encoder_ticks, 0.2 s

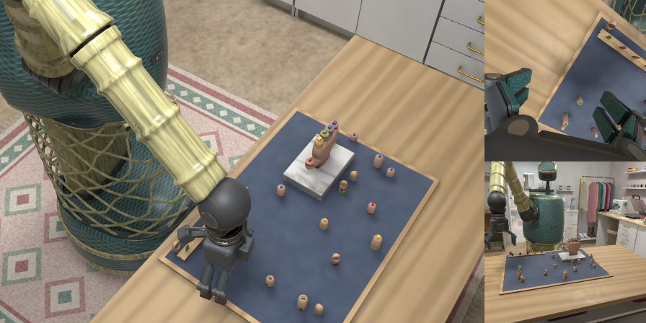R joints 159 21 -16 104 -17 -50 -15, 659 -511 142, 0 -1 -100, -6 100 -1, 111. Torso joints 468. Camera 911 -982 1168, -26 56 -79, 90 43 1
3853,2287,1869,3233,1849,1478,1875,111,468

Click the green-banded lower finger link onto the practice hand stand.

3816,2281,1899,3187,1860,1461,1875,71,468
